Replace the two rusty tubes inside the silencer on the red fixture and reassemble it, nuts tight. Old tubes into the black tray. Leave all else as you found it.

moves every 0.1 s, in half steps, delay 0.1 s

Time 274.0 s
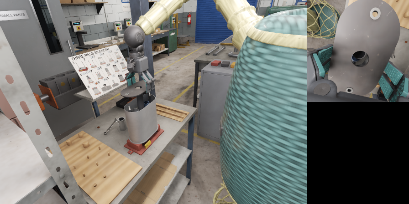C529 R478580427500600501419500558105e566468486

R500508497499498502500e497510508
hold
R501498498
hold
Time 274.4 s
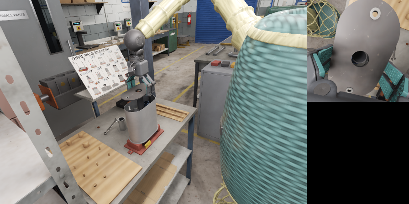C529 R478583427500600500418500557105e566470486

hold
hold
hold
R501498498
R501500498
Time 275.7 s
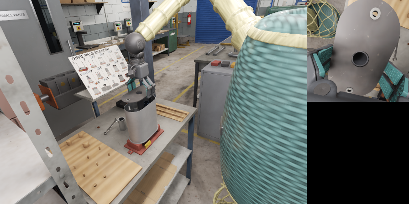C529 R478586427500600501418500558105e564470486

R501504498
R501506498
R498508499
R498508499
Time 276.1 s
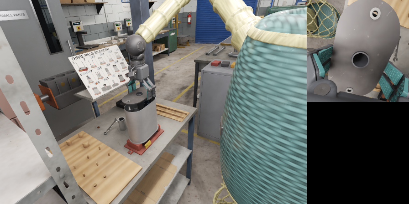C529 R478588427500600501418500558105e562470486

R500506500
R501506498
R501506498e498510506
R500506500
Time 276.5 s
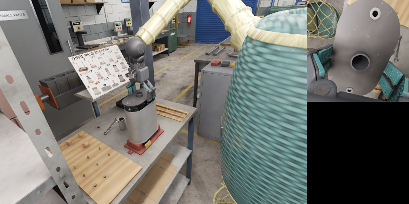C529 R478591427500600501418500558105e561472487

R500506500
R501506498
R501506498
R501508498
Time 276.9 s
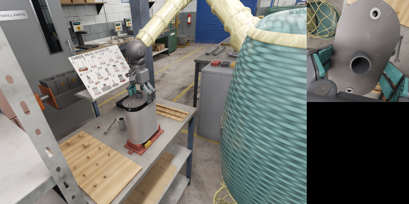C529 R478593427500600501418500558105e560472487

R500508497
R498506499
R500506500
R500506500
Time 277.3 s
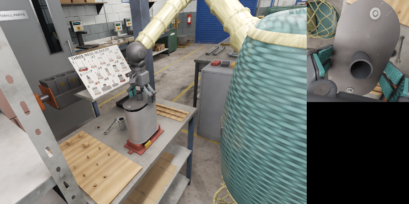C529 R478595427500600501418500557105e559473487

R501508498
R501508498
R501506498
R500506500
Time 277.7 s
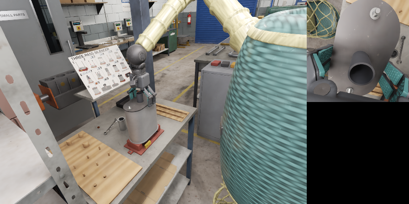C529 R478597427499600501418499558105e558473487

R500496500
hold
hold
hold
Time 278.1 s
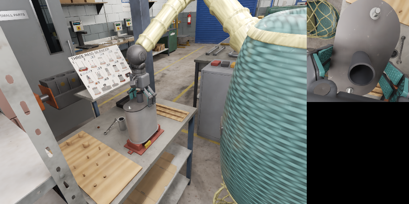C529 R478597427500600500418500557105e557473487

hold
hold
R500500497500500500510
hold
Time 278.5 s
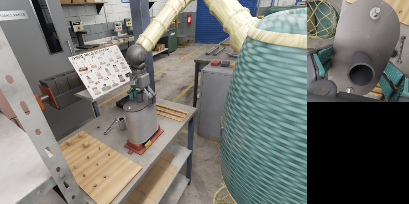C529 R478597427500600501418500558105e558473487

hold
R500498500
R500486500
R500464500
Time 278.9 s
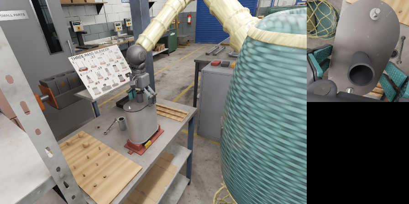C529 R478596427500600500418500558112e558473487

R501440498
R501422498e543482500
R501422498e542486501
R501438498498500499500
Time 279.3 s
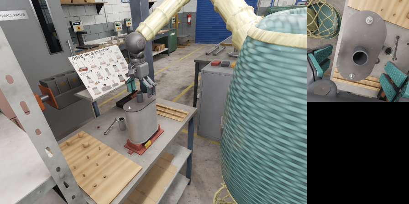C529 R478583427499600501418499558112e564470486

R500462500
R498484499
hold
hold
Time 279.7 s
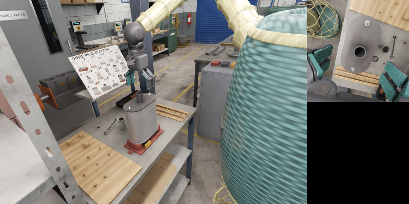C529 R478576427500600500418500558112e569468486

hold
R494486508500504500460
R484476521500508500460
R474488541500514500460
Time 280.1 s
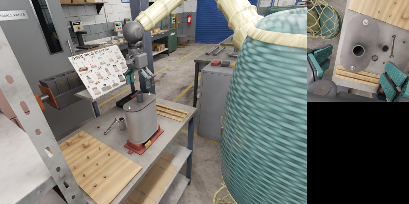C529 R476573429500600500420500560100e570467486

R463512559500520500460e493514510
R451534578501526498460e479522512
R444550588501534498474e467526510
R442562589502540501500e461526508
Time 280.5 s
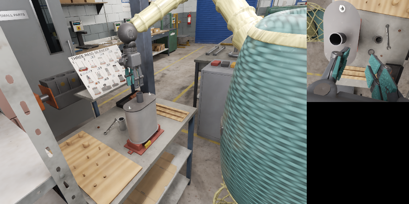C529 R466580446501600499434501575034e566472488

R445568586502542501500e457526507
R449574584502544501500e451528505
R448578581503546502500e448530503
R452586577503546502500e443536502
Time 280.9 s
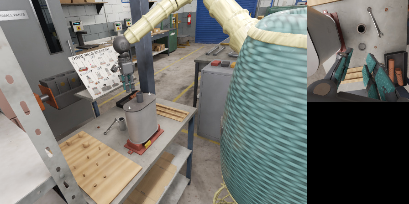C529 R456594463501600499458501591034e558477489

R454590571502544501500e440542503
R459598564502540501500e439546501
R465604553502538501500e439550501
R474606541502534501500e440552500
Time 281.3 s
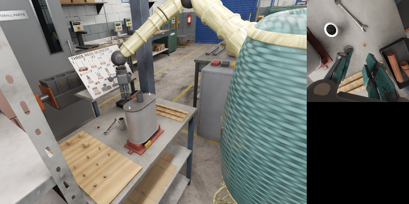C529 R446615478501600499489501599034e545486490

R482602527502528504500e448548499
R493584512502520504500e461540498
R499560502502510501500e471530498
R500530497502504501500
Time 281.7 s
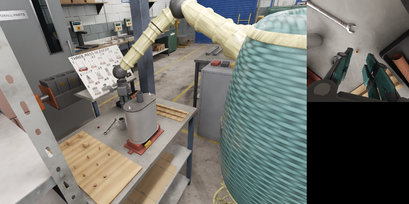C529 R443636484501600500508500600034e532499490

hold
hold
R501498498
R501502498500496500487
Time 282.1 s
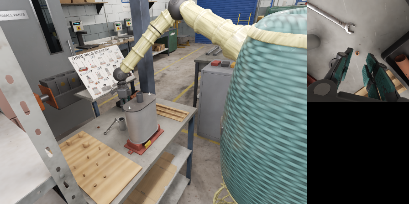C529 R443637484500600500509500600034e531499490

R500514497499478502500
R498528496499458502500
R500542497500442500500
R500548497500438500500e496544515
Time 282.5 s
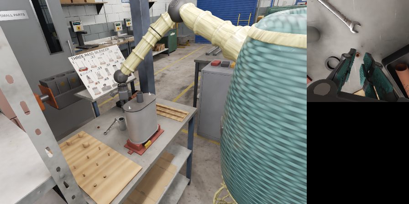C529 R443642483500600500486500599021e531502491

R500544497500456503500e498540513
R501534498500478503500e495526506
R500518497500490500500e496514502
hold
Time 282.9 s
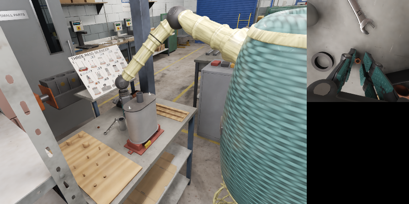C529 R443651483500600500459500591021e530510493

hold
hold
R501500498500500500479
hold
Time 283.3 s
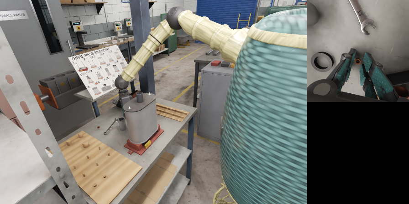C529 R443651483500600500458500591021e529511493

hold
hold
R500494500
R500472500500490500500
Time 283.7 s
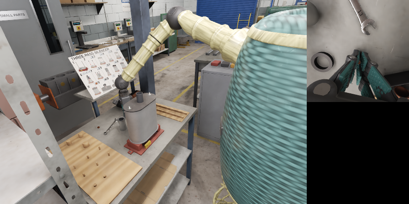C529 R443650483500600500458500591006e530511493

R502446497500476500500
R508422493499446502500e546472515
R514412488500416500500e559476522
R520416483500402500500e562480521
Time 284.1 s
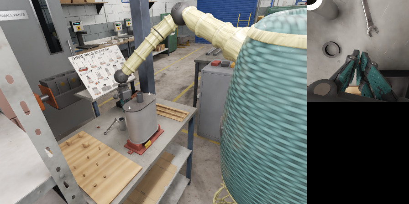C529 R444638482499600500432500574006e536506495

R524424481500398500500e558484519
R527432478500396500500e557488518
R529436475501396498500e552492517
R532440474501396498500e551496516
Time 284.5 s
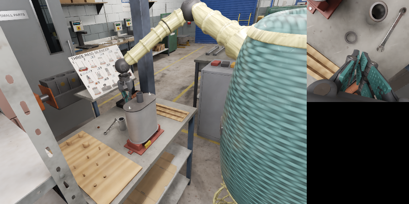C529 R451620477499600500400499494005e552502500

R533444473500396500500e551498516
R536446469500396500500e550496513
R537446468500396500500e549498512
R541446466501396498500e549502512
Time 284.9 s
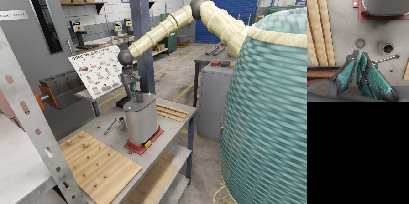C529 R458609471499600500427499431005e561501503

R543446463500396497500e547502511
R549444459498396499500e550502510
R555440454498400499500e554502511
R565432447500422500500e558498506
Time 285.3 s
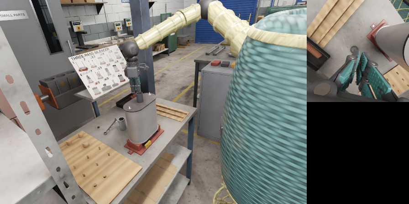C529 R469595462499600500508500400005e576502506

R574432438501448498500e559498505
R578436434500474497500e555500504
R577446435
R565468447
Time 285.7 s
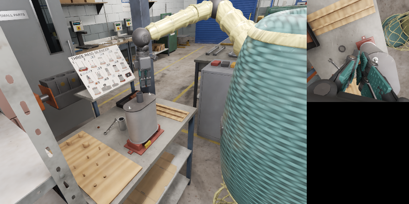C529 R484582450498600500532501405005e586502507

R550492457
R529518475
R511534488
R502526497
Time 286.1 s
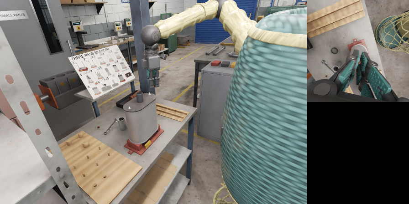C529 R493582442499600500532500405005e592502507

hold
hold
hold
hold
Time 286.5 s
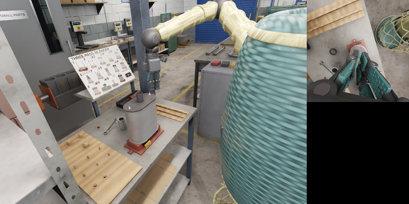C529 R493584442500600500531500405005e591503507

hold
R498500499
R495500496
R491500496
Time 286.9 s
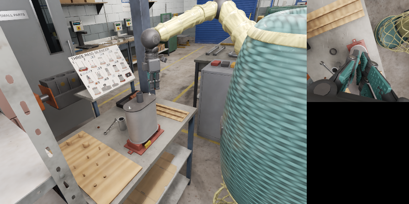C529 R493585442500600500531500405005e591503507

R489502494
R489502494
R491502496
R491502496
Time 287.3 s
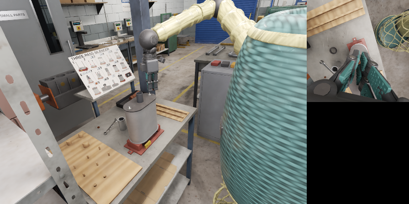C529 R491585441500600500531500405005e588501506

R489502494
R489502494
R489502494
R491502496
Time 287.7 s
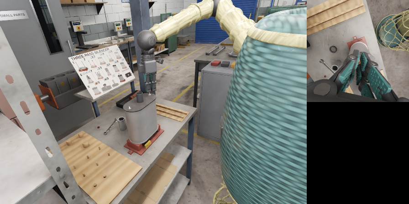C529 R489586440500600500531500405005e585500506

R491502496e488500499
R491502496e487500498
Re492496497
R497500498
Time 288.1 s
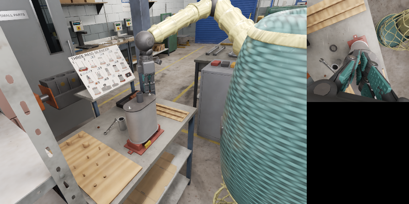C529 R487586440500600500531500405005e583499505

R500504497
R501508498
R500510500
R500510500
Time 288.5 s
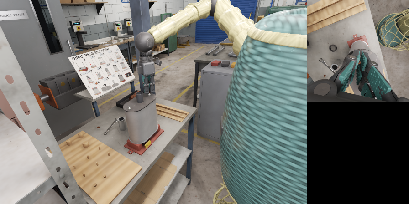C529 R486588440500600500531500405005e582499505

R500510500
R500508497
R498508499e494506501
R498500499
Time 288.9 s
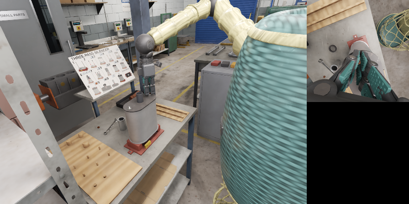C529 R487589440500600500531500405005e581499506

hold
hold
hold
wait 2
R498500499500506500500
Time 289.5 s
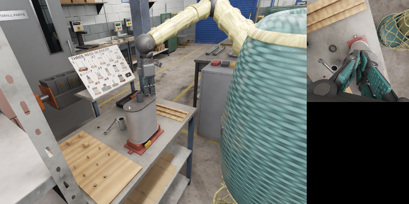C529 R487589440500600500531500405005e582500506

R498500499501518498500
R498500499501550498500
R498500499501584498500
R498500499501600498500e496480492
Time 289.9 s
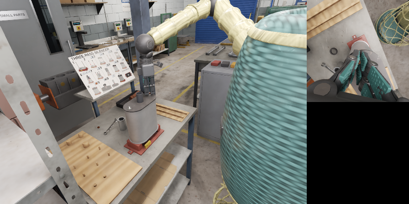C529 R487589440500600500504500400005e581497504

R498502499501604498500
R500502497501604498500
R500502497501604498500e496476489
R500502497501602498500
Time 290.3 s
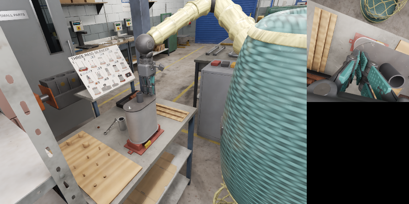C529 R487589440500600500432500427005e581492502

R500502497501602498500e492476487
R500502497501604498500
R500502497501604498500e491472486
R500502497501602498500
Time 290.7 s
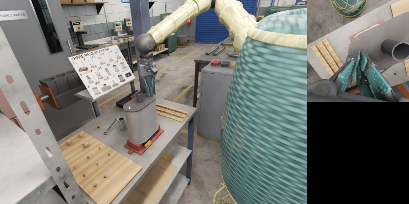C529 R487589440499600500401499488005e580488500

R498502496500602500500e492468481
R498502496500602500500
R498502496501602498500e488466479
R498502496500604497500
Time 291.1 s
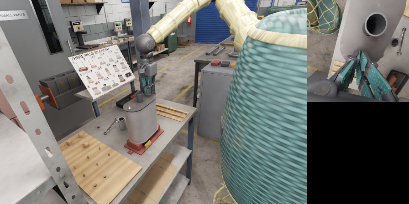C529 R487589440499600501428499569005e579479495

R498502496498604499500e489462474
R498502496500602500500e488460473
R498502496500604500500
R497502498500606500500e485454464
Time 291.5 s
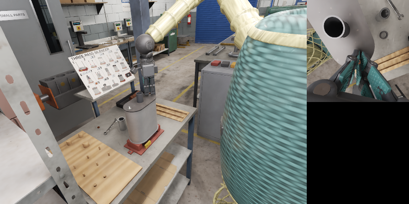C529 R487589440500600501489499599005e577472491

R497502498500606500500
R497502498500608500500e479450454
R497502498500610500500
R497502498500610500500e475444441
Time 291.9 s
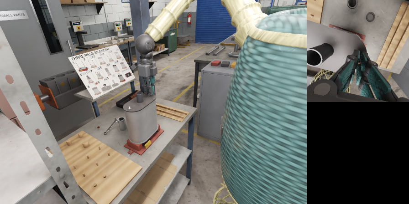C529 R487589440500600501565500576005e574461482

R497502498500612500500
R497502498500612500500e468442426
R497502498500614500500e464444422
R497502498500614500500e461446415
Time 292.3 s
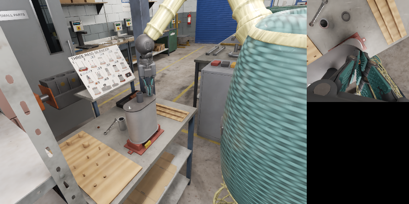C529 R487589440500600500599500490005e566445462

R497502498500598500500
R497502498500554500500e479476454
R497502498500516500500
R497502498500502500500
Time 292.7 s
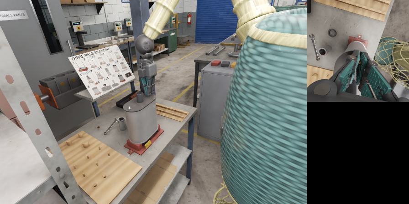C529 R487589440500600500578500437005e561439452

hold
R498500499500500500500
hold
hold
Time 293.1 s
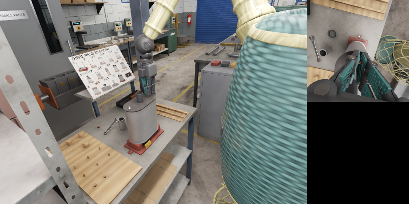C529 R487589440500600500577500436005e561439451

hold
R500500500500500500500
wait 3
R498500499500492500518
R497502498500478500500
R497502498500440500500e517528548
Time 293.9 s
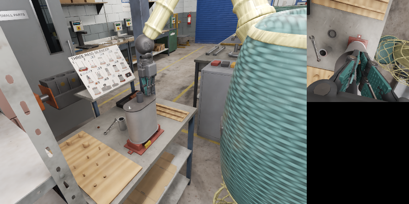C529 R487589440500600500580500440012e562440453

R498502499500404500500e532548580
R502500501500388500500e538558589
R502500501500384500500
R500500497500386500500e530562576
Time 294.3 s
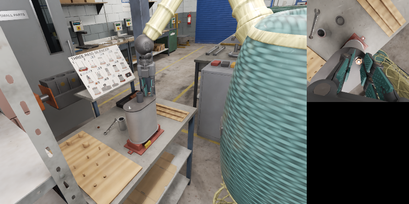C529 R487590440500600501600500508024e569451470

R498500496500388500500
R500500497498390499500e523560562
R501500498498390499500e521560558
R501500498500392500500
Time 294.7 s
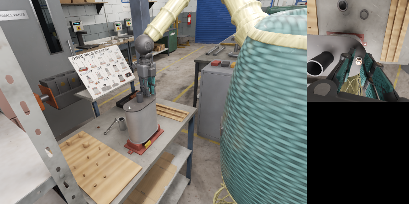C529 R486589439500600500567500574024e573461481

R501500498500394500500e514550541
R500500497500394500500
R501500498500394500500e512546534
R500500500500394500500
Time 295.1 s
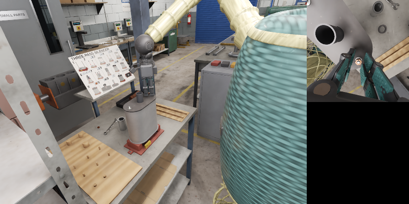C529 R486589439500600500480499598024e577475492

R500500500500396500500e509542527
R500498497500396500500
R501500498498396499500
R500500500500398500500e507534520
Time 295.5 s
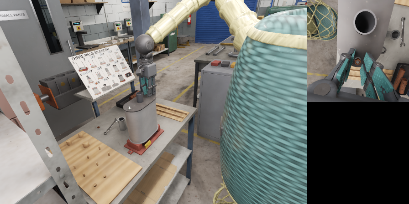C529 R486589439500600500416500554024e579483497

R500500500499400502500
R501500498500400500500e505530516
R501500498500398500500
R500500497500398500500
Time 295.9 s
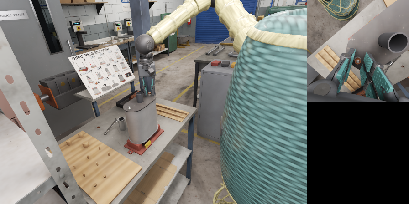C529 R487589440500600500401500489024e580488500

R498498499500400500500e503524512
R500500500500400500500
R500500500500398500500
R500500500500398500500e502524511
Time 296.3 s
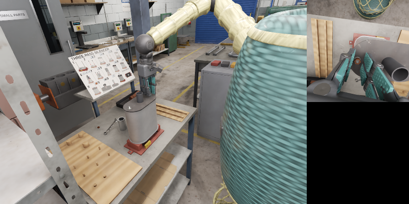C529 R487589440500600501437500422024e581493503

R500500497498400499500
R500500500498400499500
R500500500499400502500e505518506
R500500497499418502500
